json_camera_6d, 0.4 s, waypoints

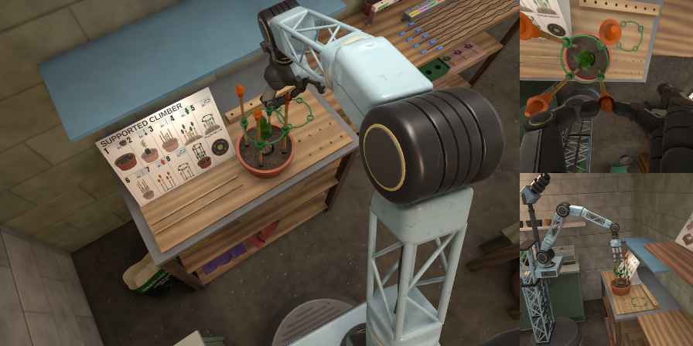R 83 -216 976, 13 37 92, 84 -53 10, 19, tips 0 -23 157, 30 95 176, 0 20 161, -30 95 176. Base. Camera 2051, -3 -43 -90
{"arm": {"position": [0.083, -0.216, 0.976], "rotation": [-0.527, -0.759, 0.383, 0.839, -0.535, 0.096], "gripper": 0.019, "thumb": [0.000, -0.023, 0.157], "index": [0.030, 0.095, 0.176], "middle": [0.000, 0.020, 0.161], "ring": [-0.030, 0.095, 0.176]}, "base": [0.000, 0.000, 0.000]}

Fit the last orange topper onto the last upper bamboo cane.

{"arm": {"position": [0.082, -0.218, 0.972], "rotation": [-0.527, -0.756, 0.388, 0.840, -0.534, 0.100], "gripper": 0.024, "thumb": [0.000, -0.025, 0.157], "index": [0.030, 0.094, 0.177], "middle": [0.000, 0.022, 0.161], "ring": [-0.030, 0.095, 0.176]}, "base": [0.000, 0.000, 0.000]}
